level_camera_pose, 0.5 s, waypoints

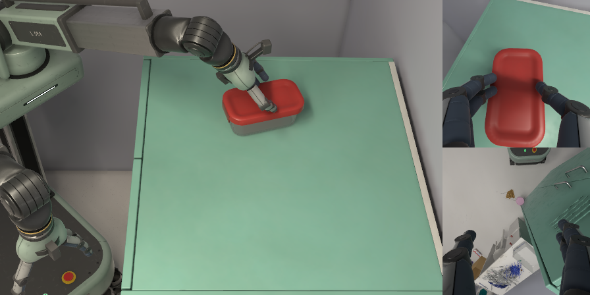R -285 1083 594, 0 100 0, 70 0 71, 126, tips 0 -75 146, 12 74 147, -12 74 147. L 117 994 976, 54 81 22, 29 7 -95, 62, tips 0 40 145, 12 -39 146, -12 -39 146. Camera 2283, 2 77 64, 100 -2 0
R429771398500600500570500571126t500500500i500500500m500500500 L529749494554581522529507405062t500500500i500500500m500500500

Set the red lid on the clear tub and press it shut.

R429771399 L530752494554581522529507405062m500499501
